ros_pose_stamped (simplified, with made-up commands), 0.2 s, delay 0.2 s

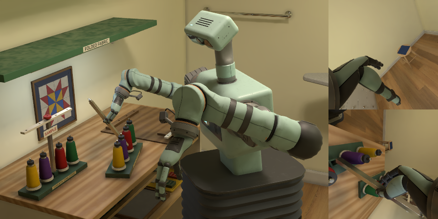R 377 -443 198, 51 -33 -79, 39 91 -12, 9, tips 13 29 104, 18 51 106, 4 51 105. L 409 521 395, 0 0 -100, -71 -71 0, 81, tips 13 10 103, 18 -89 104, 3 -90 105. Base. Camera 705 1481 948, -27 -90 -34, -95 30 -3
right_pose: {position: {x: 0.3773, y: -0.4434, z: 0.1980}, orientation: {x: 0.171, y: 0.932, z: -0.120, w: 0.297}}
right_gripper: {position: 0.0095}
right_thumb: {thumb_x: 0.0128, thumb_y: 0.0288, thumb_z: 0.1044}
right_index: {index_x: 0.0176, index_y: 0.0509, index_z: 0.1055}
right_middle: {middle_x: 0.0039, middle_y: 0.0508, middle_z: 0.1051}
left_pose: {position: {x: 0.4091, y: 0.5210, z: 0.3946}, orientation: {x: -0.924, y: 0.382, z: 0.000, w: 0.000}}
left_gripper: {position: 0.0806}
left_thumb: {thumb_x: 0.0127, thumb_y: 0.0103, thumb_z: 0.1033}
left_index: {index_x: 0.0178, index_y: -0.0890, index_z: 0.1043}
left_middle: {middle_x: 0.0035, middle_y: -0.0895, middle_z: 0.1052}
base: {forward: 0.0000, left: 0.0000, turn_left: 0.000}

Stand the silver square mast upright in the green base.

right_pose: {position: {x: 0.3563, y: -0.4310, z: 0.2002}, orientation: {x: 0.145, y: 0.881, z: -0.161, w: 0.420}}
right_gripper: {position: 0.0000}
right_thumb: {thumb_x: 0.0136, thumb_y: 0.0399, thumb_z: 0.1004}
right_index: {index_x: 0.0169, index_y: 0.0439, index_z: 0.1028}
right_middle: {middle_x: 0.0040, middle_y: 0.0469, middle_z: 0.1039}
left_pose: {position: {x: 0.4091, y: 0.5211, z: 0.3946}, orientation: {x: -0.924, y: 0.382, z: 0.000, w: 0.000}}
base: {forward: 0.0000, left: 0.0001, turn_left: 0.000}
